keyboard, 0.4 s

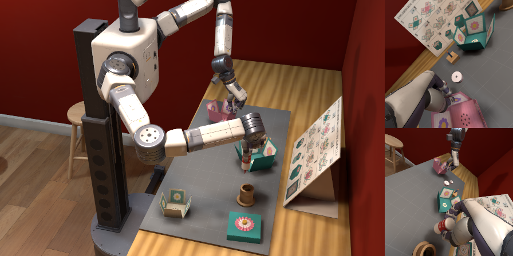R 201 950 1256, -2 100 1, 25 -1 97, 24, tips 15 26 124, 24 65 125, 6 65 125, -10 43 56, -22 42 51. L 190 1024 1678, -14 99 7, -88 -16 45, 0, tips 15 -39 124, 18 -51 125, 6 -44 67, -10 -40 59, -21 -40 54. Base. Camera 1123, 0 55 83, 100 -1 0

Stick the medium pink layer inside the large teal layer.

R> x15 L> r70 thumb 1 0 0 middle 0 -1 -2 ring 0 -1 -1 little 0 -1 -2
